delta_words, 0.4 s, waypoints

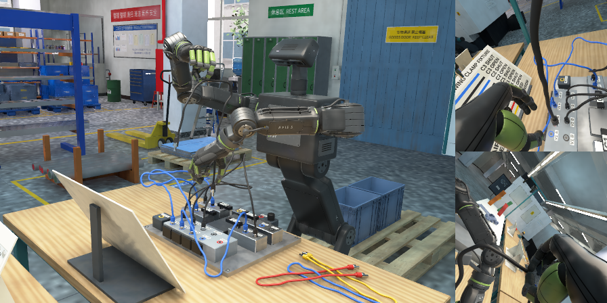R -57 71 1180, 18 79 -58, 54 -58 -61, 0, tips 17 34 107, 19 49 108, 6 45 63, -10 43 56, -22 42 51. L -44 357 1173, 4 96 26, 98 1 -19, 35, tips 15 -22 124, 23 -72 125, 7 -72 125, -10 -40 66, -22 -39 60. Base. Camera 612, 1 23 97, 100 -3 0

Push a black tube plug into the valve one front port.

R right 1 near 1t501506496i502494496m500500500r500500500l501499500 L right 10 down 15 away 20 open 1t500501501i500500500m500500500r500500500l501500499 B500500500
